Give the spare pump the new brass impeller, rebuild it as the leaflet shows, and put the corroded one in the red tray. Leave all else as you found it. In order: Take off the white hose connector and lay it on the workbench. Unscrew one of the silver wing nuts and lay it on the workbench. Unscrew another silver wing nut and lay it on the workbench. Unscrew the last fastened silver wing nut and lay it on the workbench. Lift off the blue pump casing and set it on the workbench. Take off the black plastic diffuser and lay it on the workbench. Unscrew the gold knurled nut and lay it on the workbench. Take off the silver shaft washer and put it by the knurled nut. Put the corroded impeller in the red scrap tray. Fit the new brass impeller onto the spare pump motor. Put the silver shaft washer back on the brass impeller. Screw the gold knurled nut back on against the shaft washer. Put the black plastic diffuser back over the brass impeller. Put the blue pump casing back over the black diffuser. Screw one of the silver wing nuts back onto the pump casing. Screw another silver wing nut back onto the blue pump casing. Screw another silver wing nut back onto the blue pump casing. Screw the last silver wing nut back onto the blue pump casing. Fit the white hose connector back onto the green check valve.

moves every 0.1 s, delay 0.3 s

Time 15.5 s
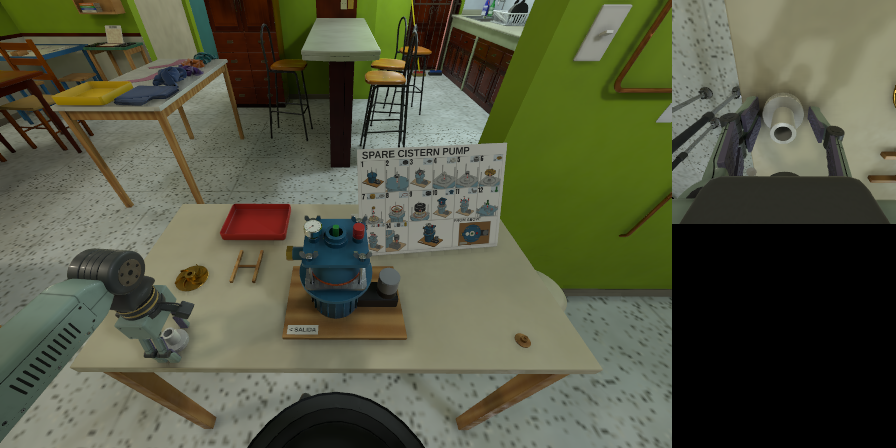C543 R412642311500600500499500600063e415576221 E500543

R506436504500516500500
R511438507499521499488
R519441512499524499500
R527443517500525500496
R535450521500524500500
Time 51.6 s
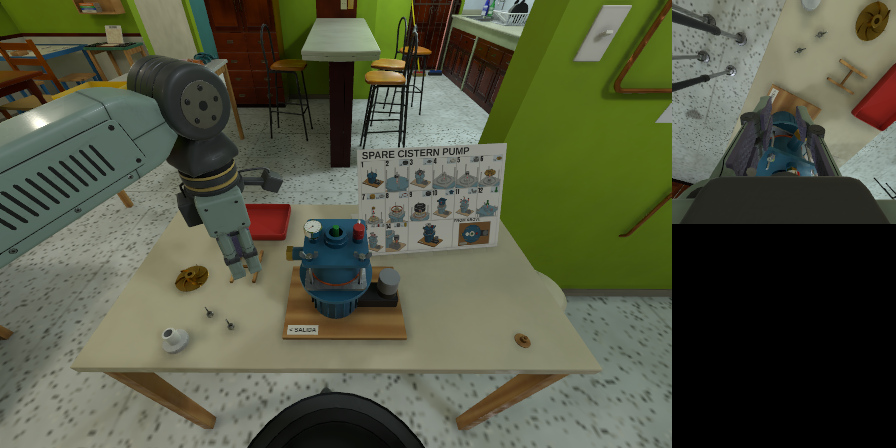C543 R466580318500600500444500583031e418543246 E500543

R538487498500476500500e510480519
R556483496499465500504e514476533
R563487496500462500500e515483546
R561495496500463500500e516489550
R561500496500463499500e521486547
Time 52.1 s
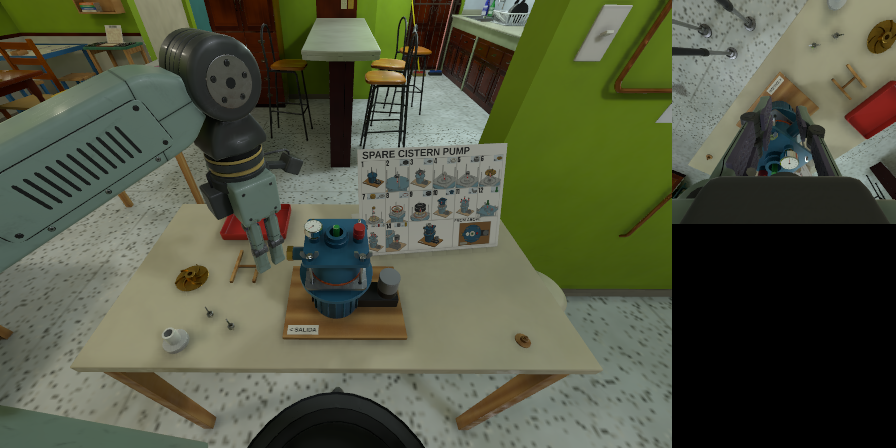C543 R478575318500600500424500565031e420541257 E500543

R550509496500468499500e519489536
R531521497500478499500e510503527
R514526499500488499500e500514519
R505525500500495499503e497514510
R501517500
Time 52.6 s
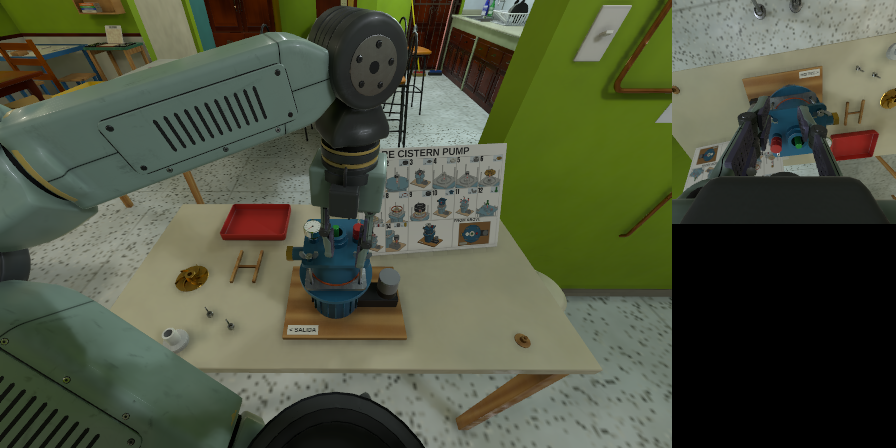C543 R507576316499600500400499506035e429536279 E500543

R500507500
R499501500500500499495
hold
R500500500
hold
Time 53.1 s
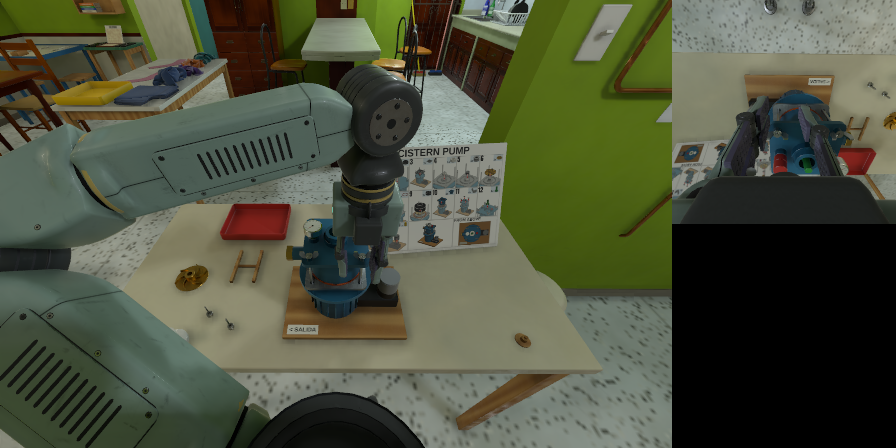C543 R510585316500600500400500499038e428540282 E500543

hold
R500500518
R502500533
R510500519
R519500501501500500500e510501519
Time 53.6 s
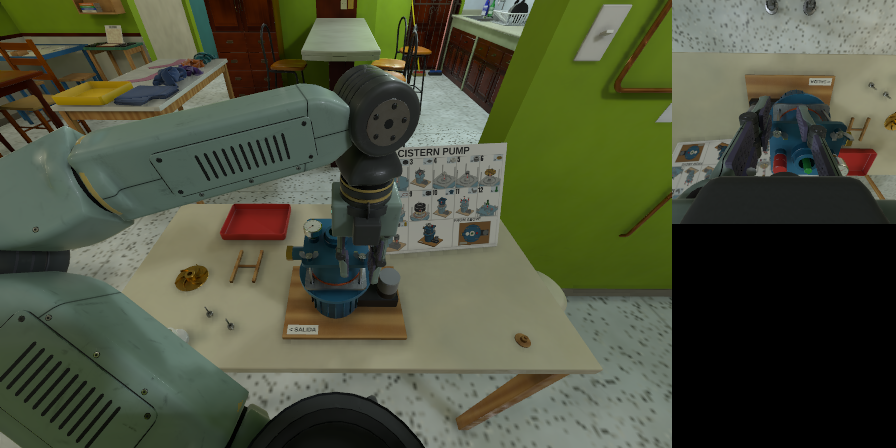C543 R510585319500600500400500499033e428540283 E500543

R525500492e513505526
R524500495e515500522
R507500491e502500503
R486500484e486507485
R474499486e479512478
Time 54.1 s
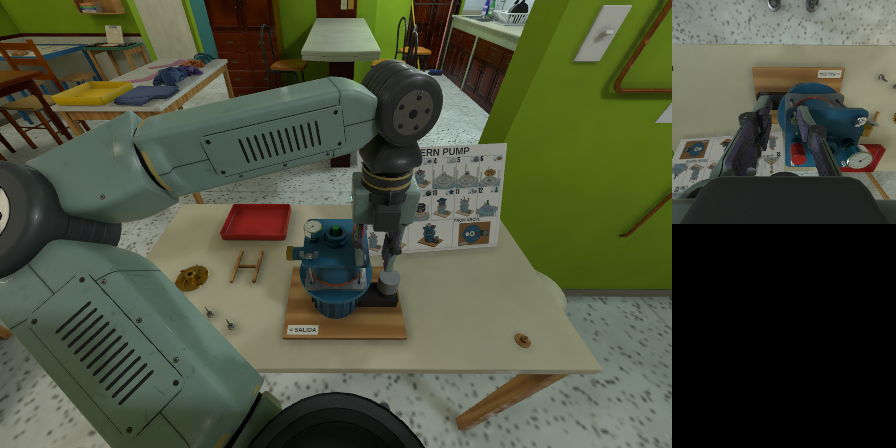C543 R519585322500600500400500499033e435540294 E500543

R475500497e485512483
R486501516e495508497
R497500529e505502510
R508500517e510496513
R518500497e511491511
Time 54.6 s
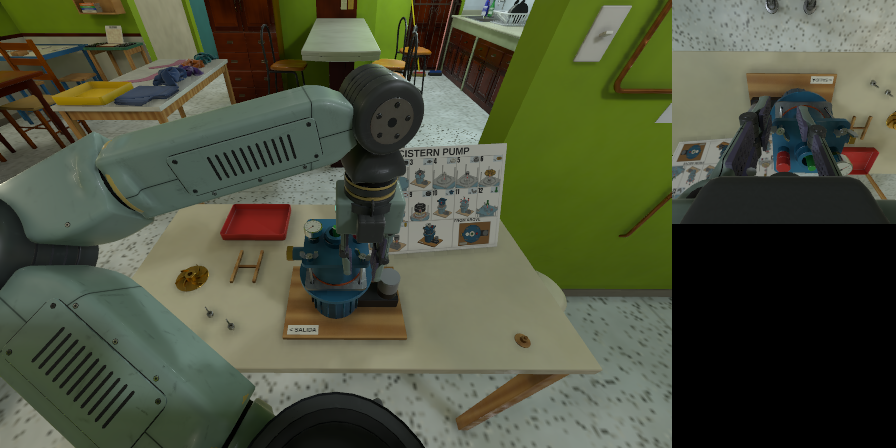C543 R510585319501600500400501500034e428545287 E500543

R526499491
R525499495
R507500491
R485500484
R473500486
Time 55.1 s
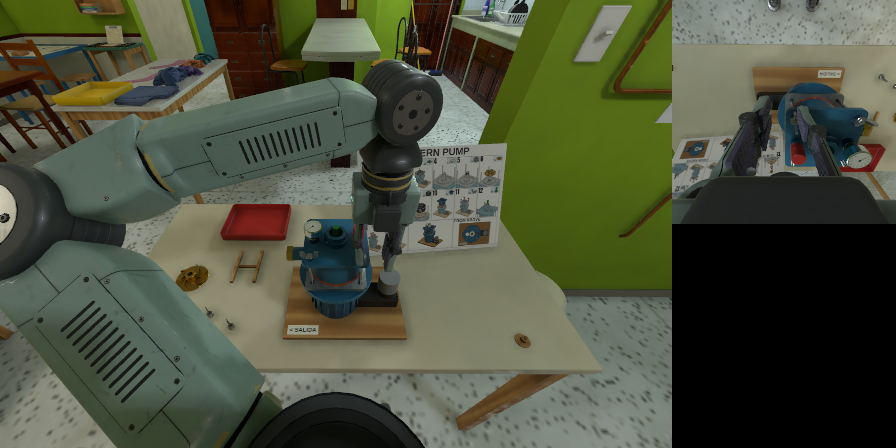C543 R519585322500600500400500499033e435540294 E500543

R476500498500500500500
R486501517
R497500528
R508500516
R518500498
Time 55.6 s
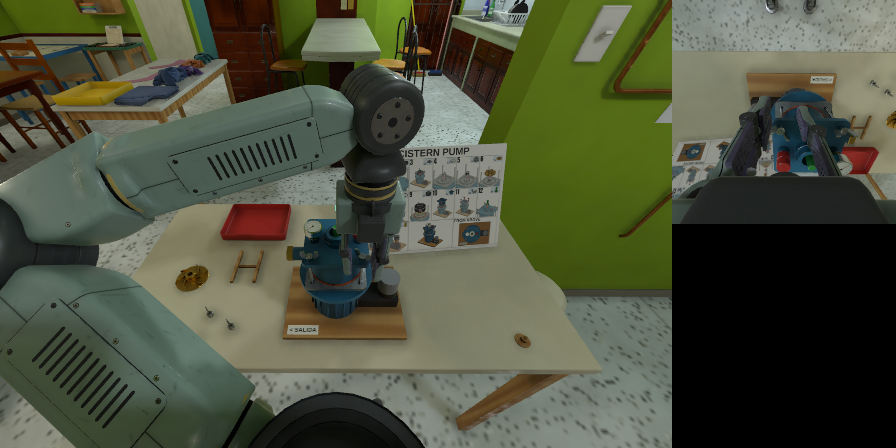C543 R510585319500600500400500500034e428545287 E500543

R526499492
R525499495
R507500491e501500502
R486500484
R474500487
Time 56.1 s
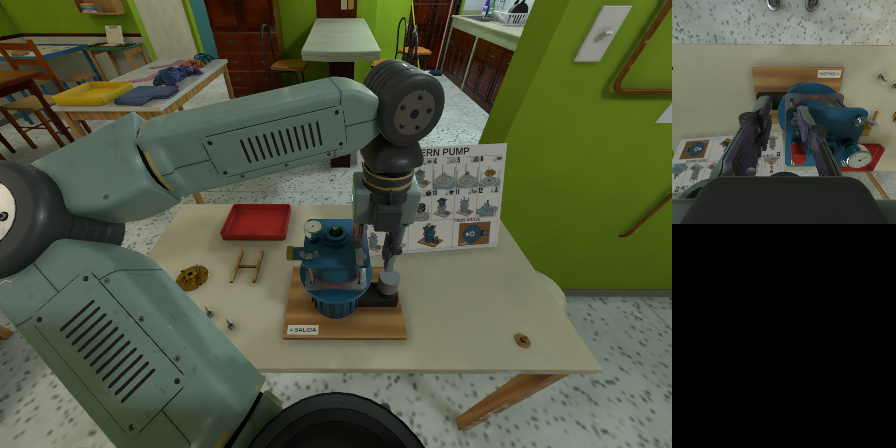C543 R519585322499600500400499499033e435540294 E500543

R475500497
R486500516
R497500528
R508500516
R518500498
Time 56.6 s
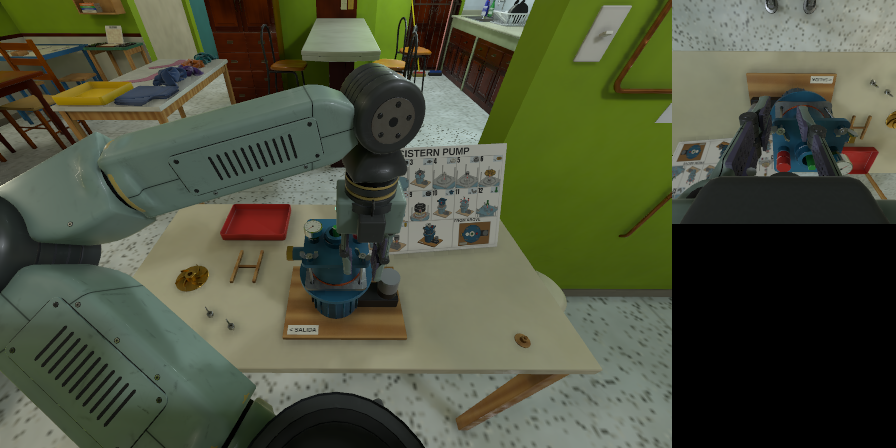C543 R510585319501600500400501500034e428545288 E500543

R526499492
R525500496
R507500491
R485500484
R474499486e479515480
